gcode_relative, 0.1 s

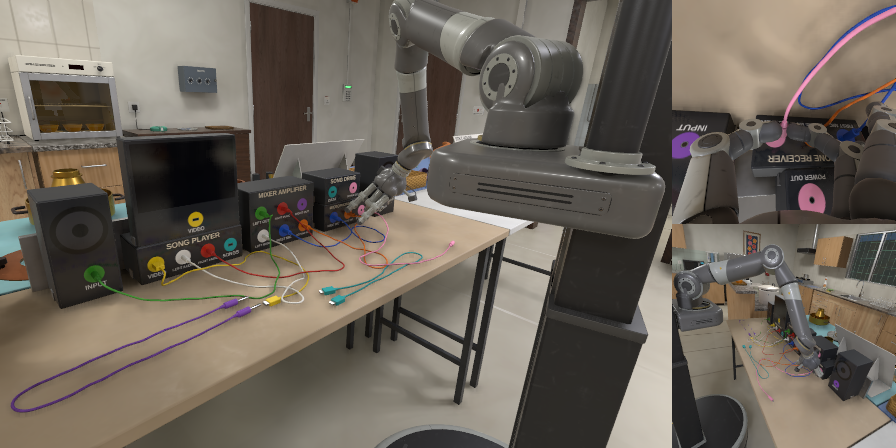R 523 -451 54, 51 1 -86, 12 99 8, 5, tips 0 -15 158, 30 111 168, 0 13 160, -30 112 168. Base. Camera -7 718 437, 47 -82 -32, -86 -51 4

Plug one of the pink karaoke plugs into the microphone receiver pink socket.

G91 G1 X0.0 Y0.0 Z0.0 A0.0 B0.0 C0.0 S0.0
M100 (thumb) 0.0 1.3 -0.7
M100 (index) 0.0 -3.9 2.7
